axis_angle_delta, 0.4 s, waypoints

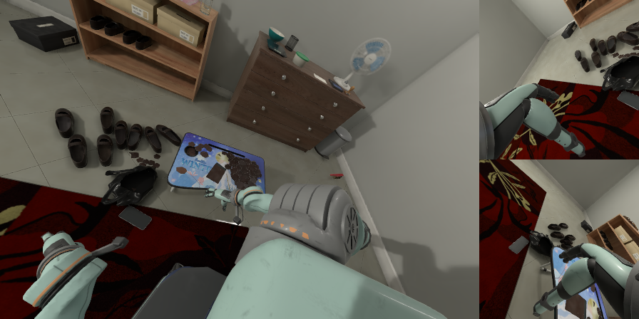R 259 -392 453, 0 0 -100, 100 0 0, 81, tips 13 -10 103, 18 89 104, 3 90 105. L 466 -27 510, 0 0 -100, -100 0 0, 81, tips 13 10 103, 18 -89 104, 3 -90 105. Camera 268 -76 1094, 4 -68 -73, -78 -48 41

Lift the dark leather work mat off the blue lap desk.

right position: -0.1 0.0 -0.9
left position: -0.1 0.0 -1.1
